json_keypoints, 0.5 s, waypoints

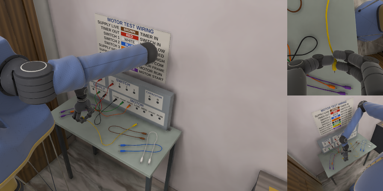R 500 -57 70, 3 6 -100, -91 42 0, 0, tips 0 -14 159, 15 4 160, -15 13 161. Camera -417 -861 1178, 73 30 -61, 40 -91 3
{"arm": {"points": [495.8, -64.2, 189.8, 509.0, -60.8, 70.2, 490.8, -52.5, 70.1], "thumb": [0.0, -14.0, 158.8], "index": [15.2, 3.7, 159.6], "middle": [-15.2, 12.7, 160.6]}}

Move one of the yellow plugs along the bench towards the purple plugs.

{"arm": {"points": [476.1, -27.9, 154.4, 486.8, -21.1, 34.6, 466.8, -17.1, 34.8], "thumb": [0.0, -0.5, 150.8], "index": [15.2, -5.8, 154.1], "middle": [-15.2, 0.2, 154.1]}}
